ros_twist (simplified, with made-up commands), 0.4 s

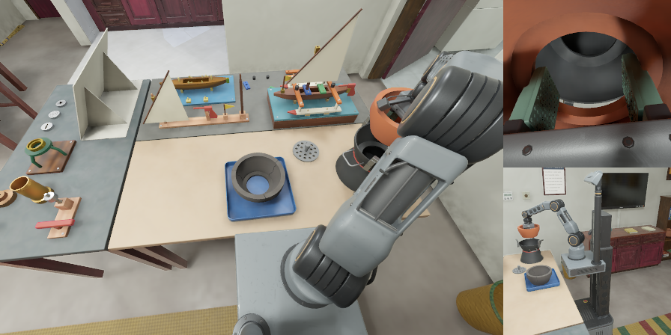R 425 -332 262, -1 5 -100, 98 17 0, 60. Base. Head -5 57. Camera 13 152 739, 54 -4 -84, -8 -100 -1

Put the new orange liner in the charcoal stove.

twist: {linear: {x: 0.000, y: -0.031, z: -0.173}, angular: {x: -0.01, y: 0.00, z: 0.00}}
gripper: {position: 0.070}
cmd_vel: {linear: {x: -0.001, y: 0.000}, angular: {z: -0.002}}
head: {pan: 0.00, tilt: 0.00}
